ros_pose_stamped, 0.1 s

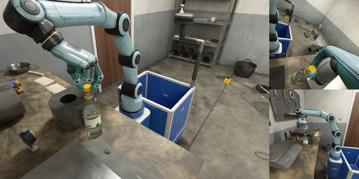R 721 181 249, 0 1 -100, -71 70 0, 22, tips 18 35 148, 29 74 149, 7 75 149, -12 51 67, -26 50 61. Camera 993 611 532, -67 -52 -53, -62 78 1
pose: {position: {x: 0.7208, y: 0.1810, z: 0.2487}, orientation: {x: -0.387, y: 0.922, z: 0.003, w: 0.002}}
gripper: {position: 0.0221}
thumb: {thumb_x: 0.0184, thumb_y: 0.0348, thumb_z: 0.1478}
index: {index_x: 0.0291, index_y: 0.0744, index_z: 0.1488}
middle: {middle_x: 0.0069, middle_y: 0.0749, middle_z: 0.1488}
ring: {ring_x: -0.0119, ring_y: 0.0512, ring_z: 0.0668}
little: {little_x: -0.0261, little_y: 0.0496, little_z: 0.0606}

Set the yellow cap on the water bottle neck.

pose: {position: {x: 0.7210, y: 0.1798, z: 0.2476}, orientation: {x: -0.388, y: 0.922, z: -0.001, w: 0.000}}
gripper: {position: 0.0071}
thumb: {thumb_x: 0.0212, thumb_y: 0.0653, thumb_z: 0.1365}
index: {index_x: 0.0264, index_y: 0.0599, index_z: 0.1435}
middle: {middle_x: 0.0064, middle_y: 0.0604, middle_z: 0.1423}
ring: {ring_x: -0.0120, ring_y: 0.0515, ring_z: 0.0667}
little: {little_x: -0.0253, little_y: 0.0488, little_z: 0.0613}
